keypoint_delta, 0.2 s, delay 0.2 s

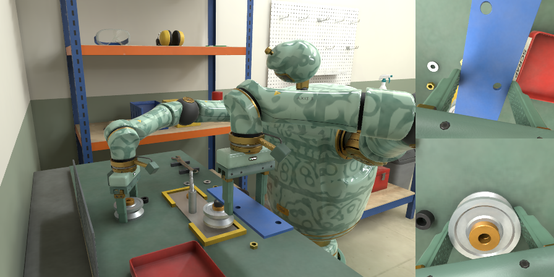R -219 412 774, 2 100 -1, -9 0 -100, 79. L 76 297 582, 0 100 0, -89 0 -45, 66. Base. Camera 446, 0 26 97, 100 0 0

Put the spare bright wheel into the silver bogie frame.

R504454503498500487500499507 L500498501510499504491499494 B500500500
